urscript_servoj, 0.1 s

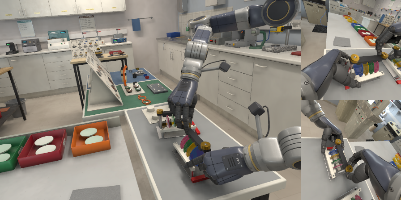R joints 52 80 -106 104 64 -42 20, 475 -120 963, 0 0 -100, 75 66 0, 23, tips 13 27 124, 24 65 125, 6 64 125, -10 43 56, -22 42 51. L joints 71 14 -94 94 43 -38 28, 475 -6 897, 2 -76 -64, -100 -1 -1, 61, tips 15 4 125, 16 -98 126, 6 -45 63, -11 -43 56, -22 -42 51. Torso joints 657. Base. Camera 712 427 1274, -21 -91 -35, -96 25 -8
servoj([0.9137, 1.4037, -1.8502, 1.8236, 1.1154, -0.7298, 0.3551]) # right
rq_move(195) # right
set_thumb([0.013, 0.027, 0.124]) # right
set_index([0.024, 0.065, 0.125]) # right
set_middle([0.006, 0.064, 0.125]) # right
set_ring([-0.010, 0.043, 0.056]) # right
set_little([-0.022, 0.042, 0.051]) # right
servoj([1.2391, 0.2439, -1.6455, 1.6320, 0.7500, -0.6657, 0.4936]) # left
rq_move(92) # left
set_thumb([0.015, 0.004, 0.125]) # left
set_index([0.016, -0.098, 0.126]) # left
set_middle([0.006, -0.045, 0.063]) # left
set_ring([-0.011, -0.043, 0.056]) # left
set_little([-0.022, -0.042, 0.051]) # left
set_torso([0.657])
set_base([0.000, 0.000, 0.0000])

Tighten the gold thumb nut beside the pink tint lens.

servoj([0.9099, 1.4334, -1.8479, 1.7197, 1.5191, -0.6801, -0.2031]) # right
rq_move(197) # right
set_index([0.024, 0.064, 0.125]) # right
set_middle([0.006, 0.063, 0.124]) # right
set_little([-0.021, 0.042, 0.051]) # right
servoj([1.2228, 0.2482, -1.6330, 1.6267, 0.7562, -0.6713, 0.4941]) # left
rq_move(132) # left
set_thumb([0.015, -0.031, 0.125]) # left
set_index([0.016, -0.061, 0.127]) # left
set_little([-0.022, -0.042, 0.050]) # left
set_base([0.000, 0.000, -0.0003])
